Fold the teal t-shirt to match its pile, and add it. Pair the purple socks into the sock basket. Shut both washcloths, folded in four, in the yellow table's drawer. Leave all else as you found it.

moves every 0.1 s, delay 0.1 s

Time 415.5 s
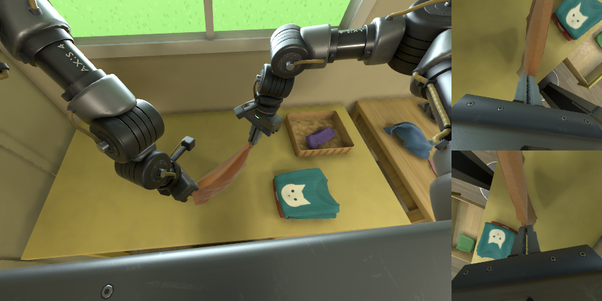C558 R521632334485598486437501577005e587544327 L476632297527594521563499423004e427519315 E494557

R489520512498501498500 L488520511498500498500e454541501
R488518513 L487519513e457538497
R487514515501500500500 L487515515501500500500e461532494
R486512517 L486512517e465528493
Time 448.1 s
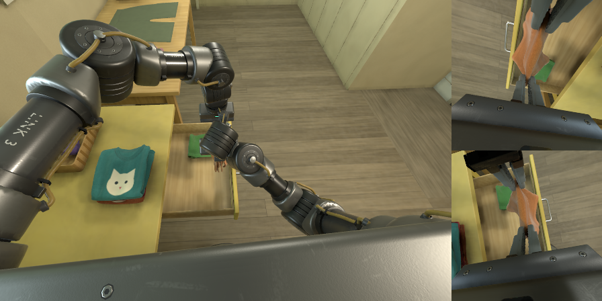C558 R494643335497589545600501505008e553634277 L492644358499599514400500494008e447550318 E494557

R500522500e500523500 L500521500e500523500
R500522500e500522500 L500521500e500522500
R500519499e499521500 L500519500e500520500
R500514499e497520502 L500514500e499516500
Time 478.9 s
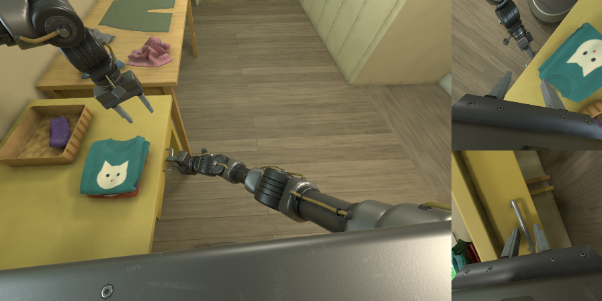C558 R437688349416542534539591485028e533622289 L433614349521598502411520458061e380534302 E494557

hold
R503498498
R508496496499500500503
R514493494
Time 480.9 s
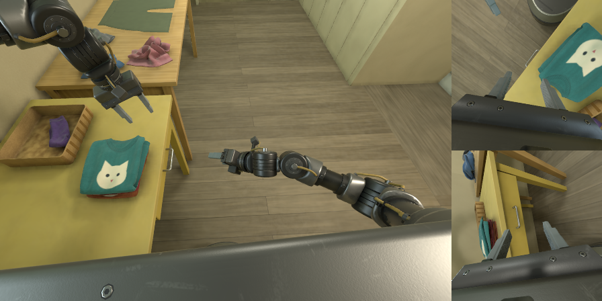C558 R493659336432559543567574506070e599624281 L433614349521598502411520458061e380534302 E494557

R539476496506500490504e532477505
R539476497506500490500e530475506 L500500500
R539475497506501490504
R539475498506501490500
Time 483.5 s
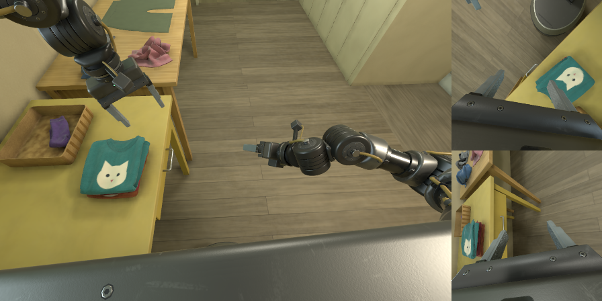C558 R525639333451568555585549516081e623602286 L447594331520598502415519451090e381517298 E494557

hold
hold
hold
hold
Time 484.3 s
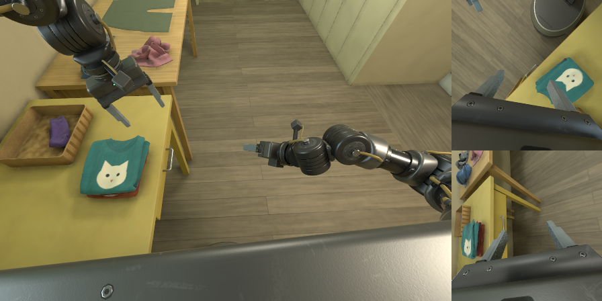C558 R525639333451568555586549516081e624601286 L447594331521598502415519450090e381517297 E494557

hold
hold
hold
hold
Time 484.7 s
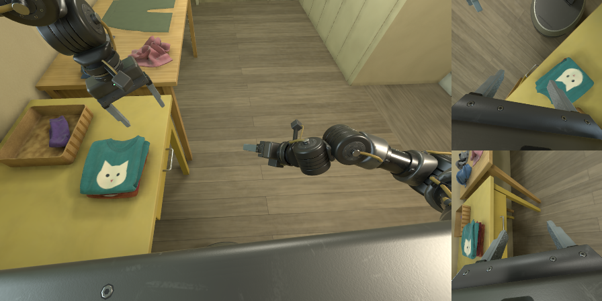C558 R525639333451568555586549516081e624602286 L447594331521598502415519450090e381517297 E494557

done
